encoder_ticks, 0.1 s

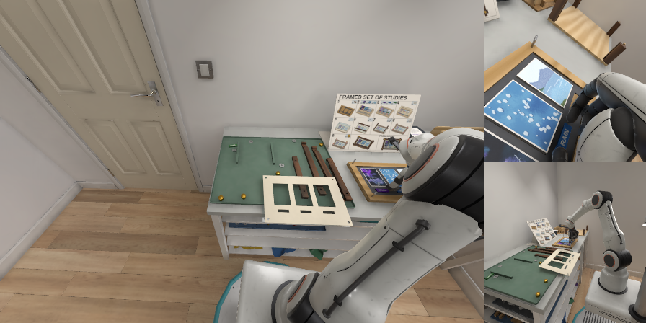R joints 38 21 99 -54 46 62, 525 -465 20, 1 -1 -100, 11 -99 1, 27, tips 24 32 155, 24 101 157, 9 61 100, -14 57 87, -31 56 78. Torso joints 340. Base. Camera 22 167 609, 70 10 -71, 15 -99 0
2480,2284,3170,1434,2575,2749,27,24,32,155,24,101,157,9,61,100,-14,57,87,-31,56,78,340,0,0,2048

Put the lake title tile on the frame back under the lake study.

2479,2279,3164,1439,2586,2735,28,24,32,155,24,101,157,9,62,104,-14,57,89,-30,56,80,340,0,0,2048
